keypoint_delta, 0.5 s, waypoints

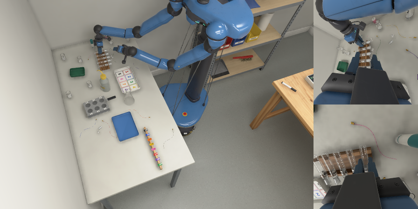R -448 1570 1513, -10 99 -12, -32 8 94, 17. L -277 1446 1414, -62 53 58, 72 67 17, 36. Base. Camera 1616, 3 85 53, 100 -3 0

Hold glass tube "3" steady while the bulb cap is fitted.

R500500500502500490496501509 L500499500504505501495497499 B500500500
